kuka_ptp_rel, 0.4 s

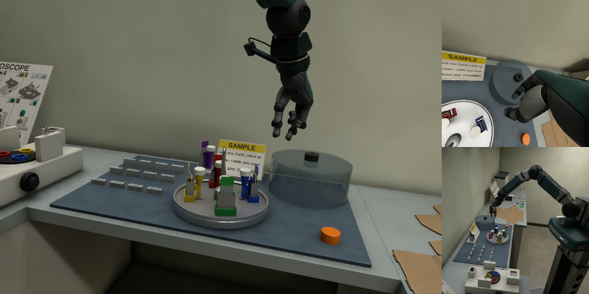R joints 52 53 82 22 10, 468 -486 173, -6 25 -97, 48 -84 -24, 14, tips 15 27 124, 15 67 125, 6 44 74. Torso joints 827. Base. Camera -186 -270 313, 96 -12 -26, -10 -99 7

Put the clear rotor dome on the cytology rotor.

PTP_REL {A1 0.26, A2 9.59, A3 -15.89, A4 -4.00, A5 -7.90}
GRIP(14.0)
